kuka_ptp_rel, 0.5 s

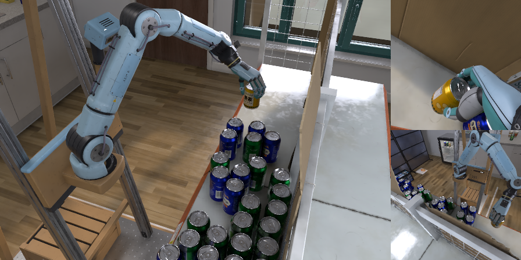R joints -64 30 -3 93 123 -54 -76, 657 449 146, 19 -3 -98, 97 -14 19, 59, tips 15 10 125, 21 85 125, 4 83 125, -12 78 121, -28 80 109. Torso joints 591. Camera 870 -748 901, -28 73 -62, 93 36 0

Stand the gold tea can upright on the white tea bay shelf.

PTP_REL {A1 -0.97, A2 4.41, A3 -1.37, A4 2.64, A5 -3.98, A6 4.03, A7 7.50}
GRIP(44.0)
